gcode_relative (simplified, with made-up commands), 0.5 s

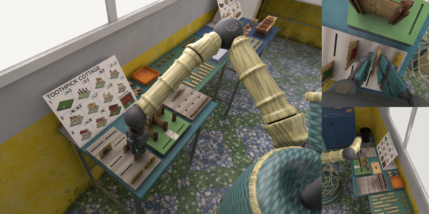R 594 47 69, 0 -1 -100, -100 -10 0, 22. Camera 193 370 890, 45 -52 -72, -74 -68 3

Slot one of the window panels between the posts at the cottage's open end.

G91 G1 X0.1 Y-0.1 Z-4.9
